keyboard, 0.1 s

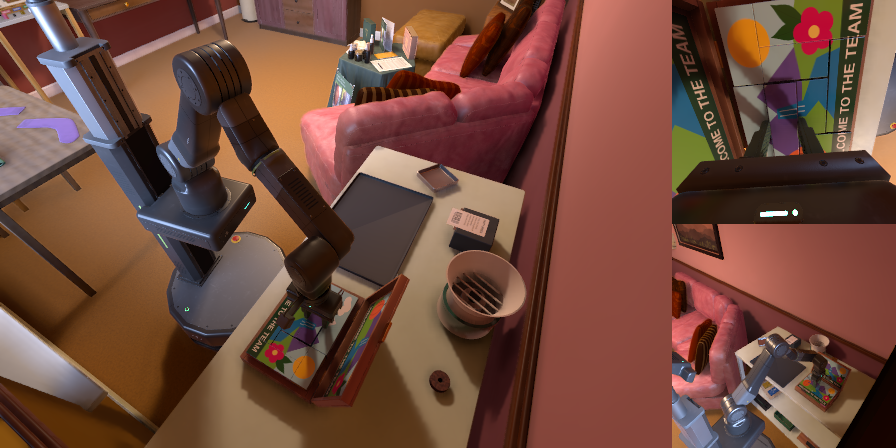R -48 709 324, 0 100 0, -87 0 49, 39. Base. Camera 768, 0 76 65, 100 0 0

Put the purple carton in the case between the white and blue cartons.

> x1
